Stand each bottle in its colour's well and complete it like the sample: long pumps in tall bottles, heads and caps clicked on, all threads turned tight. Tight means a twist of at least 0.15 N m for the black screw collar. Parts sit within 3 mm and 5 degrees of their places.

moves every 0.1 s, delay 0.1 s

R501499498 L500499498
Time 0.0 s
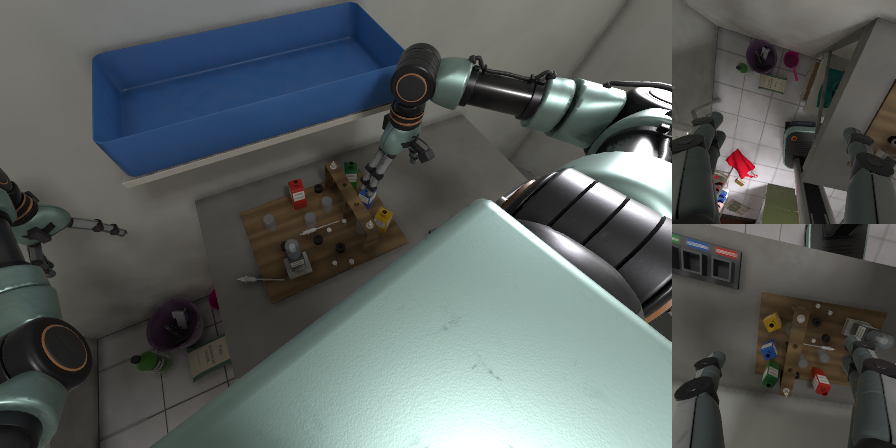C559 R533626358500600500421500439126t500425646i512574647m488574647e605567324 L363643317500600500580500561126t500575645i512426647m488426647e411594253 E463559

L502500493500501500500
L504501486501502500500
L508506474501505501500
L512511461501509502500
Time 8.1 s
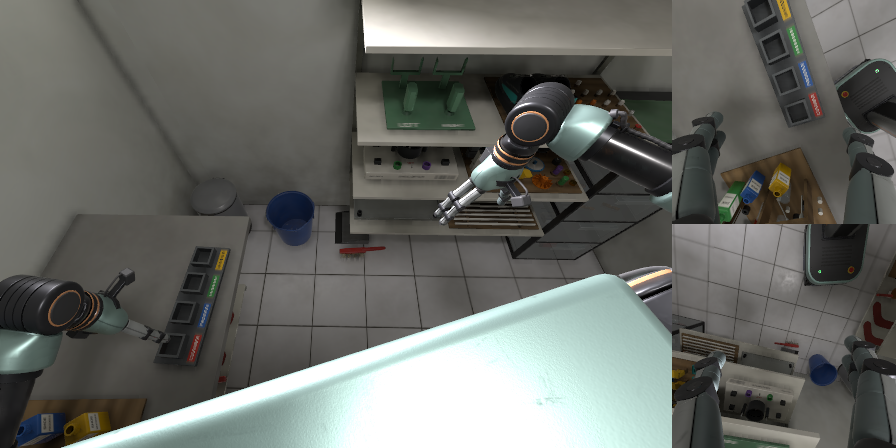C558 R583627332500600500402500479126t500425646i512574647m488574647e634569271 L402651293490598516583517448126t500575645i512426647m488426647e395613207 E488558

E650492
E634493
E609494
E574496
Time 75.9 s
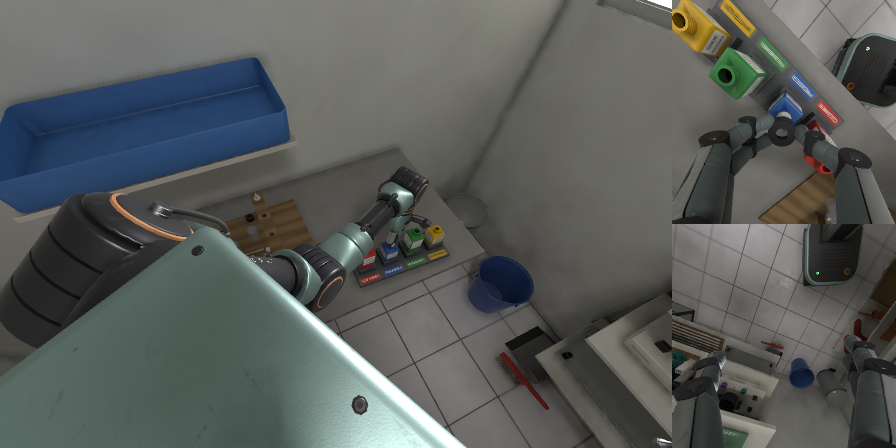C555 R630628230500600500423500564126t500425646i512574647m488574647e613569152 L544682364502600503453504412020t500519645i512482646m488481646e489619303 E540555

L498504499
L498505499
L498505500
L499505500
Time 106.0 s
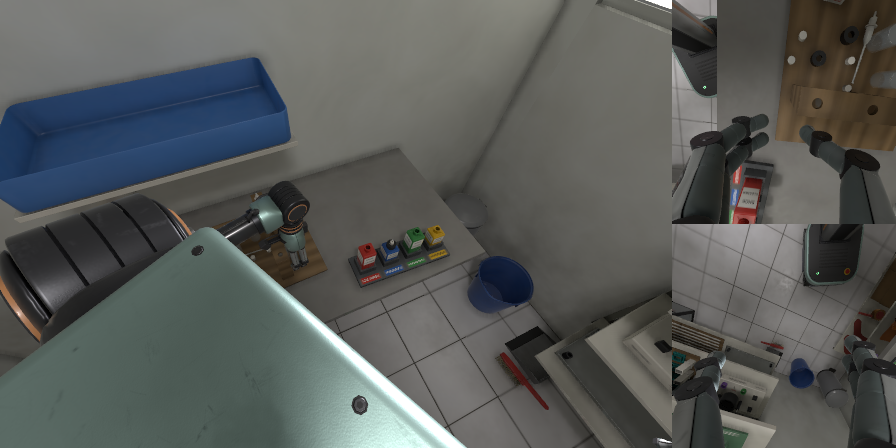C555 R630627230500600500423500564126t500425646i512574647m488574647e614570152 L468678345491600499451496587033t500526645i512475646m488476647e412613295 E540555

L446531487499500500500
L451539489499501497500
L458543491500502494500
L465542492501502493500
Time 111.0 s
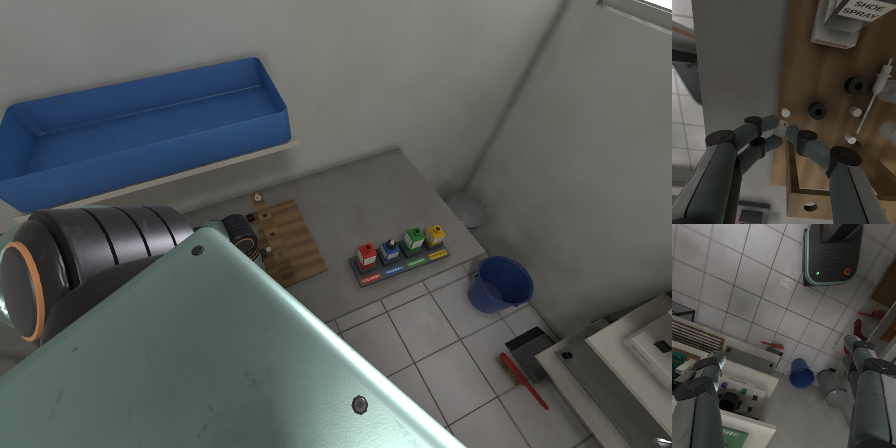C555 R631627230500600500423500564126t500425646i512574647m488574647e614570152 L449691335500600500452500588004t500510645i512487646m488491645e393591295 E540555

L558478502t500493497m500502499
L558482505t500495498i500508497m500501500
L559485507
L558487509499500500500
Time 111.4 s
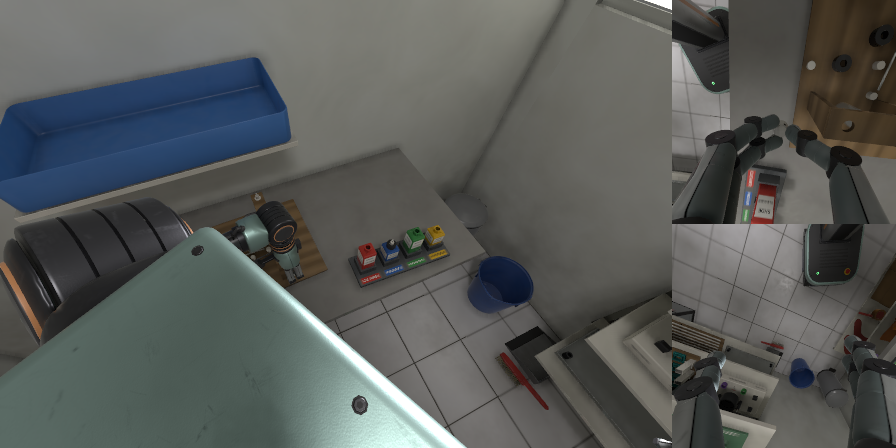C555 R631627230500600500423500564126t500425646i512574647m488574647e614570152 L470683336501600499451501587004t500510644i512487646m488492644e407611289 E540555

L558489512
L558490514499499499500t500495498
L557491516
L556492519
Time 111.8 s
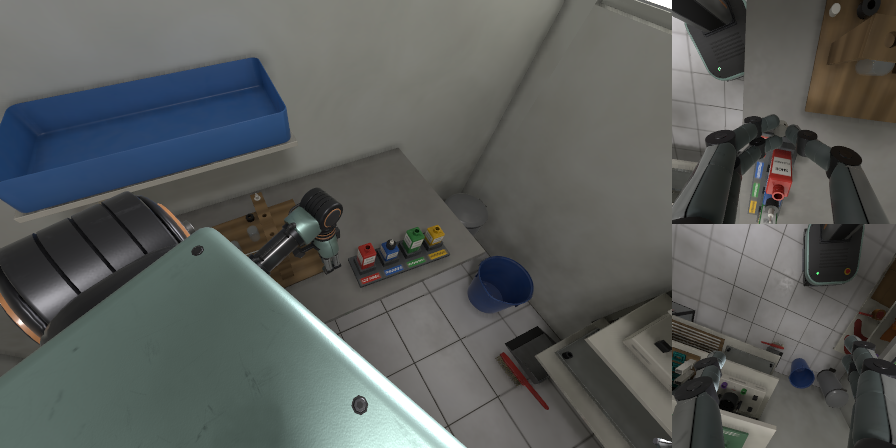C555 R630628230500600500423500564126t500425646i512574647m488574647e613570152 L497678342502600497450503587004t500510645i512487646m488491645e438628286 E540555

L556493521500500500500
L555494523
L553495526t500494498i500509497
L552496529500500499500t500493497i500510496m500503499
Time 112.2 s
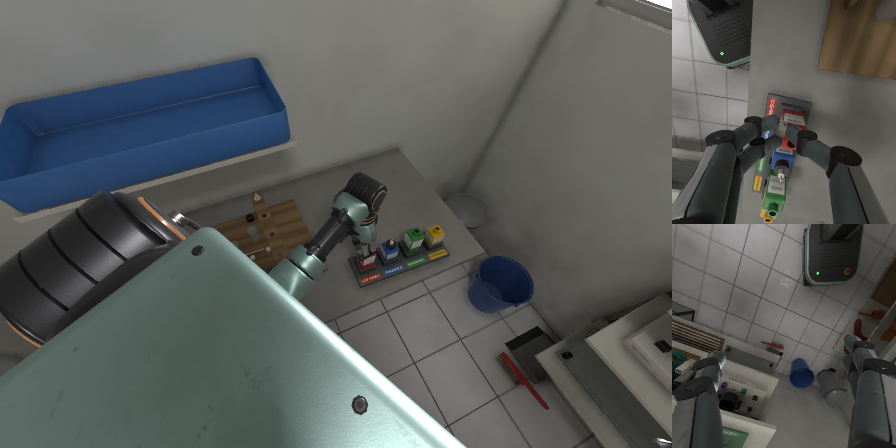C555 R630628230500600500423500564126t500425646i512574647m488574647e613569152 L520675351502600497450504587004t500510645i512487646m488491645e466629291 E540555

L548498529t500491497i500511496m500504499
L542500528500499499500
L530505522
L517509514
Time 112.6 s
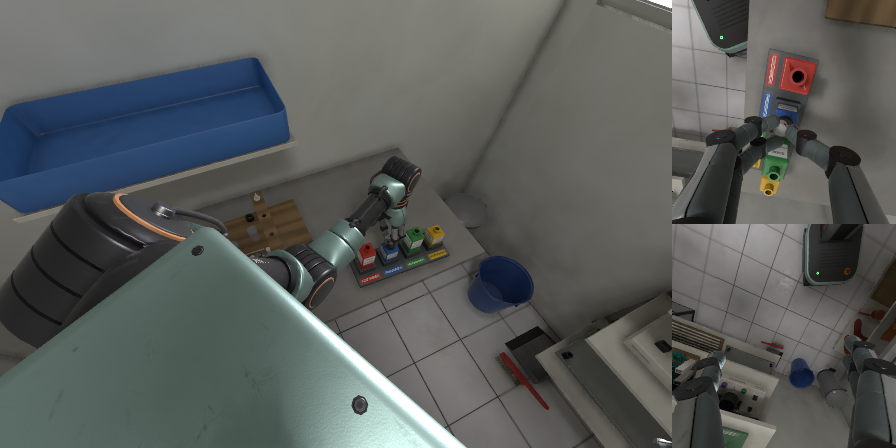C555 R630628230500600500423500564126t500425646i512574647m488574647e613569152 L540675363502600496450505586003t500510645i512487646m488492645e485620303 E540555

L506509506
Lt500494498i500508497m500501500
L499500500t500496498i500507498m500499500
hold
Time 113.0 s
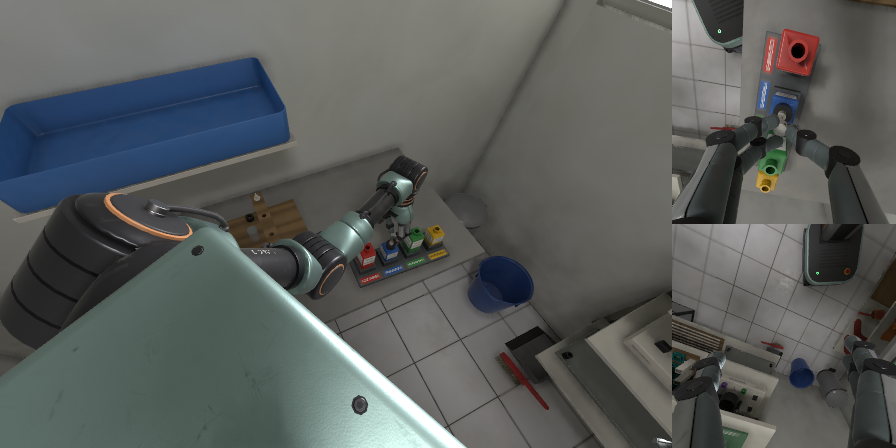C555 R630628230500600500423500564126t500425646i512574647m488574647e613569152 L543678366502600496450504586004t500510645i512487646m488492645e490616308 E540555

Lt500497498
L499500500t500494497i500510496m500503499
L499502499t500492497i500511496m500504499
L499503499
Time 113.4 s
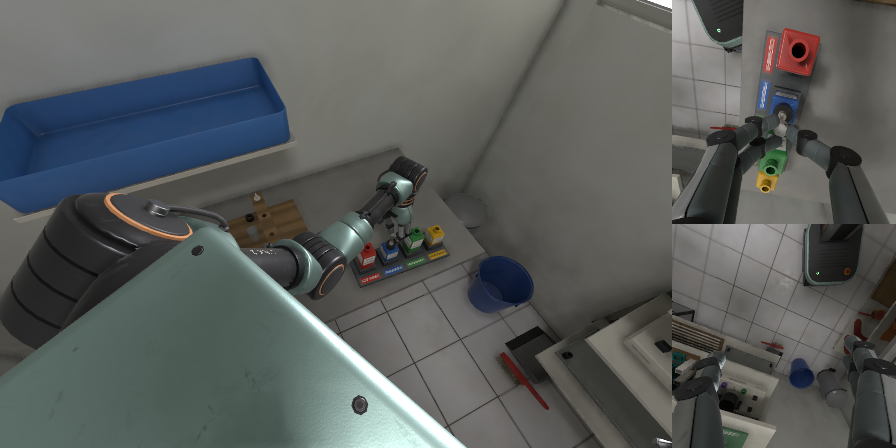C555 R630628229500600500423500564126t500425646i512574647m488574647e613569152 L543679366502600496450504586004t500511645i512487647m488492645e490616308 E540555

L498504499501500500500t500491497i500511496m500503499
L498504500
L499505500t500491496
L499505500
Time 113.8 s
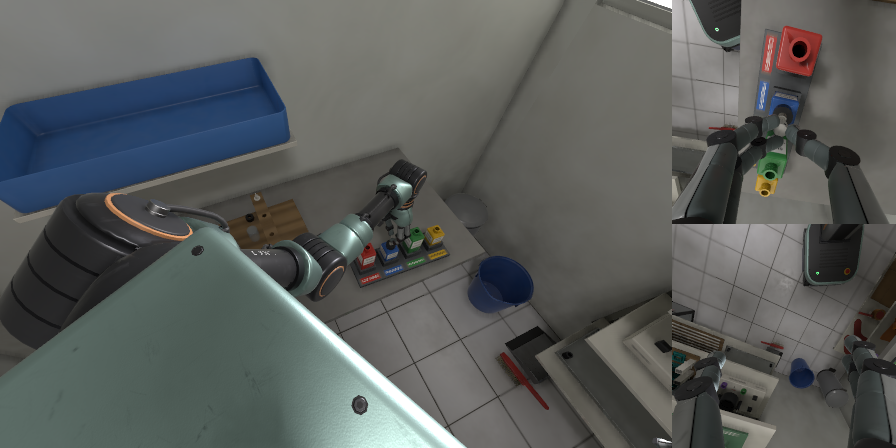C555 R630628230500600500423500564126t500425646i512574647m488574647e613569152 L543681366502600497450504586003t500510645i512488647m488492645e490617307 E540555

L499505500
L498505499
L498505500
L498507500t500491496i500513494m500504498
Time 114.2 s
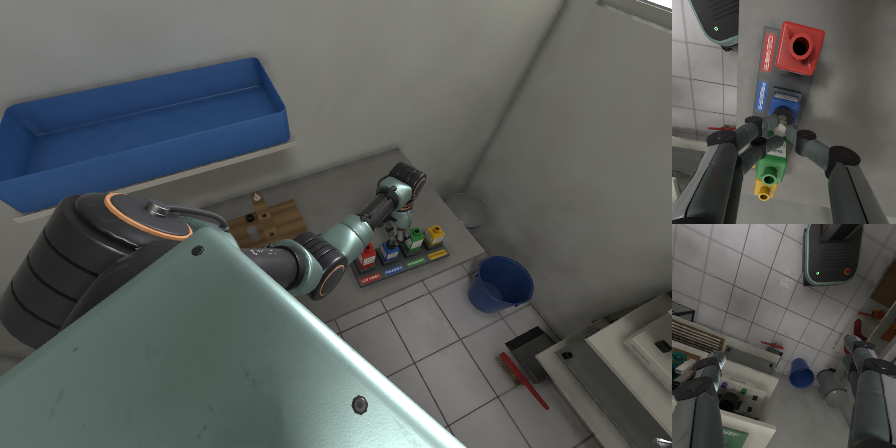C555 R630628230500600500423500564126t500425646i512574647m488574647e613569152 L544683366502600497450504586003t500510645i512487647m488493645e490616307 E540555

L499508500t500489495i500515494m500505498
L498509499t500488495i500515494m500506498
L498510499t500488494m500505498
L498511499
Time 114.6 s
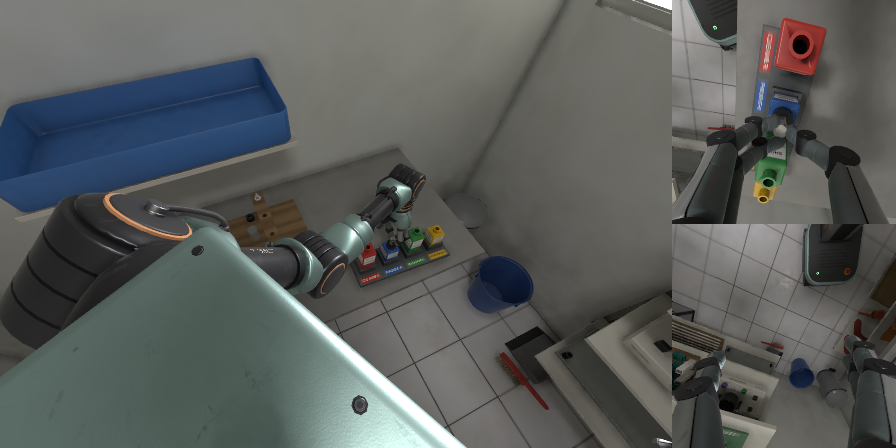C555 R630628230500600500423500564126t500425646i512574647m488574647e613570153 L544684367503600498450503586001t500510645i512488646m488494644e491616309 E540555

Li500515494m500503499
Lt500488495i500514495
L498504499
L498501499
L498500499i500516493
